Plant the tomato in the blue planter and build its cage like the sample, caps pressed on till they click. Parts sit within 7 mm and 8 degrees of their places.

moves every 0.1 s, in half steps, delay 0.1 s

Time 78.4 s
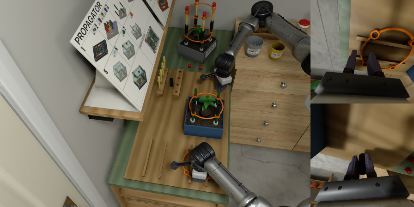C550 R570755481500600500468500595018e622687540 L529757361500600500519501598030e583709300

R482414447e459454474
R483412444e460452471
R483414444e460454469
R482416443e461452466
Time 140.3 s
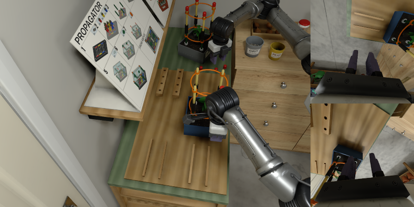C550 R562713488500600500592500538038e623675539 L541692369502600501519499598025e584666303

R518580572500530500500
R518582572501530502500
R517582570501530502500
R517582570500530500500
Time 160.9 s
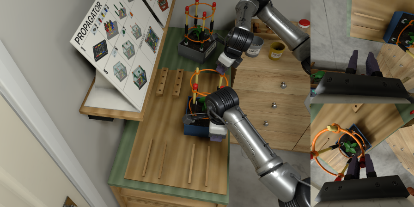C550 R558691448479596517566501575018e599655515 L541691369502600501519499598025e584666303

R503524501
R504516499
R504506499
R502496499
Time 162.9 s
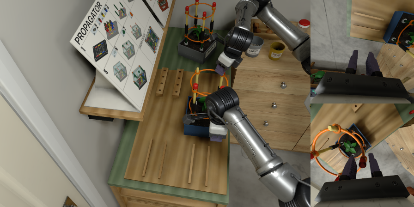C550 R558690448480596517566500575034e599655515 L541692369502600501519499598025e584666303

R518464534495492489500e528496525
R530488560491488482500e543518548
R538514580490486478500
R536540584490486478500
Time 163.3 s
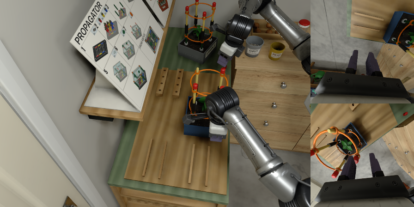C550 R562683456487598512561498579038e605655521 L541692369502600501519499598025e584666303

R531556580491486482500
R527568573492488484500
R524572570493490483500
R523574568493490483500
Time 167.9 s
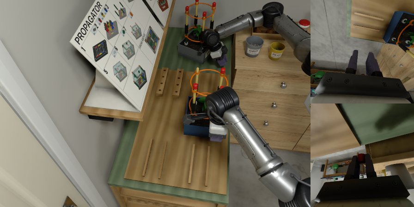C550 R580748520546587483534500594018e637693545 L541692369502600501519499598025e584666303

R451428432499520498500e450476482
R451428432500520500500e449472481
R451428432500522500500e451474480
R452430431500524500500e449474476
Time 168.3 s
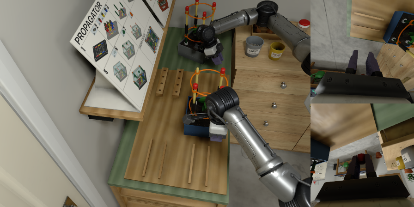C550 R569732505544587476548500588018e626688542 L541692369502600500519499598025e584666303

R451428429498524501500e449468474
R449428430498526501500
R449428430500530500500
R449428430500532500500
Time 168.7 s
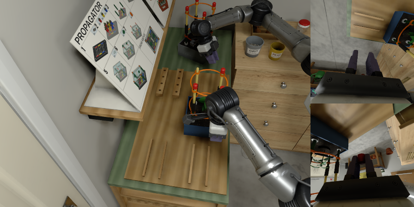C550 R558716490538587468563500577018e615682537 L541692369502600500519499598025e584666303

R451428429498534501500
R451430429498534501500
R450432428500534500500
R449432426500534500500
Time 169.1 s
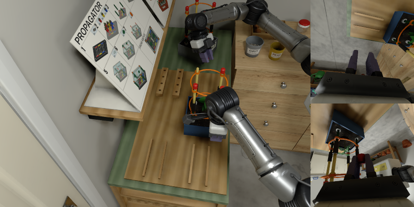C550 R546698473528587459582500557018e603673527 L541692369502600501519499598025e584666303

R449436426500534500500e462456453
R452442426500530500500e463458450
R463458440498522501500e471468459
R476474460498514501500
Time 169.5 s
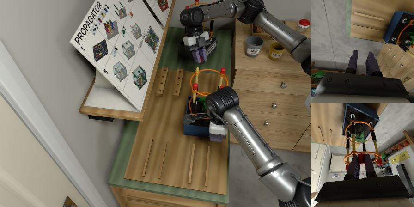C550 R536686458519587454593499538018e597666519 L541692369502600501519499598025e584666303

R489488483
R497496495
hold
hold
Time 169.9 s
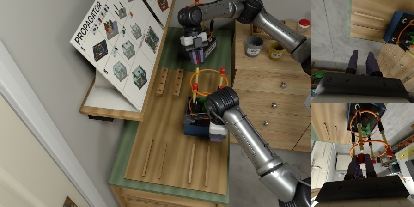C550 R533683453516587452595500532018e594663515 L541692369502600501519499598025e584666303

R504508492
R509514485503500501500
R507520486
R504522492
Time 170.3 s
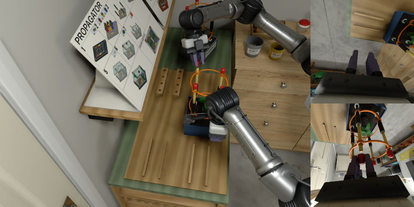C550 R534685451516587454595500532018e594664515 L541692369502600501519499598025e584666303

R501526497
R501530497
R502530496
R505526497
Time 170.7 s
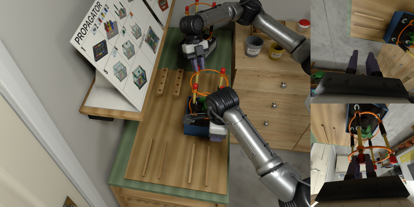C550 R535690450516587453595500532018e594666516 L541692369502600501519499598025e584666303

R503526498
R504522499
R504514499
R503504501
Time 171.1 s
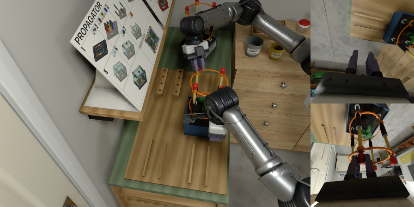C550 R535691450515587453595501532018e594667517 L540692369502600501519499598025e584666303

R498494501
R498488501
R498488501
hold
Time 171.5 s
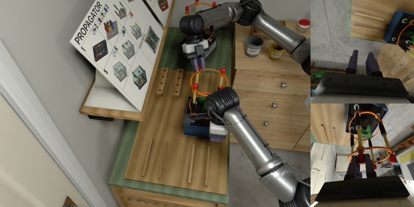C550 R535689450516587453595500532018e594666516 L541692369502600501519499598025e584666303

hold
hold
hold
hold
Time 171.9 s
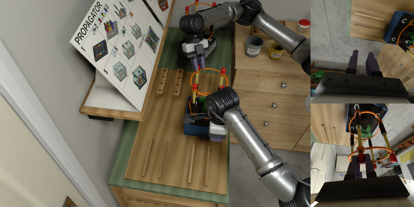C550 R534689450516587453595500532018e594666516 L541692369502600501519499598025e584666303

hold
hold
R500506500
R500510500500500500516
hold
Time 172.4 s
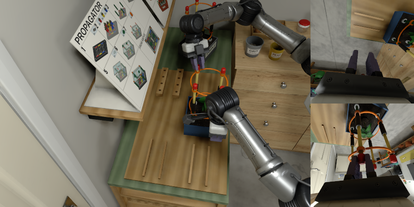C550 R534689450516587453595500532018e594666516 L541692369502600501519499598025e584666303

hold
hold
hold
hold
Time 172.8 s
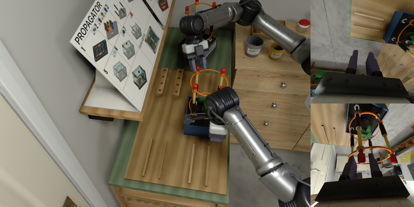C550 R534690450516587453595500532034e594667516 L541692369502600501519499598025e584666303

R500498500
R500484500
R501468504
R506462520e512482504
R513468542e524486518
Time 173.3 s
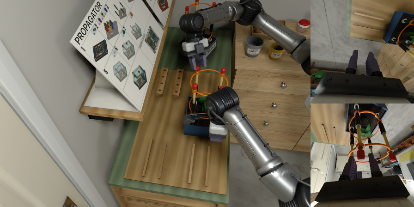C550 R534687450516587453595500532034e594666515 L541692369502600501519499598025e584666303

R521480572
R528490597
R530498604
R530502600
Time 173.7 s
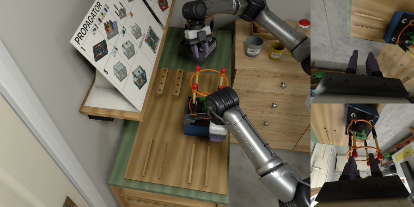C550 R539682465515587453595500532034e601665522 L541692369502600501519499598025e584666303

R524504577
R515504552e528504520
R506502524
hold
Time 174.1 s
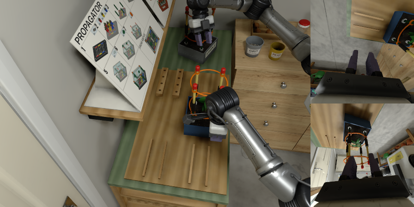C550 R544682482515587453595500532034e609669530 L541692369502600501519499598025e584666303

R500500500
hold
hold
hold
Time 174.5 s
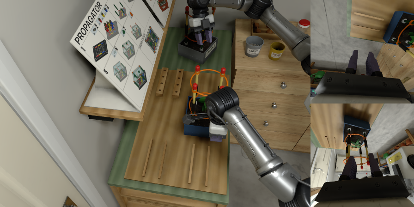C550 R544682483516587453595500532034e610669530 L541692369502600501519499598025e584666303

hold
hold
hold
hold
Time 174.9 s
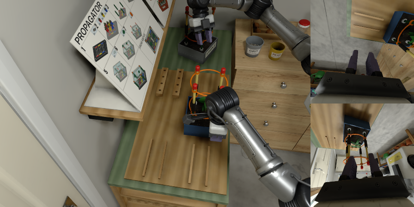C550 R544682483516587453595500532034e610669530 L541692369502600501519499598025e584666303

done
